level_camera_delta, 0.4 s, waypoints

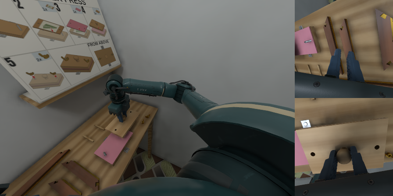R -131 405 354, 0 100 1, 34 -1 94, 27. L -319 389 34, 38 88 28, -72 48 -50, 14. Base. Camera 511, 0 61 79, 100 0 0

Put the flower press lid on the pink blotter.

R471501416500498500488 L500500500 B500500500
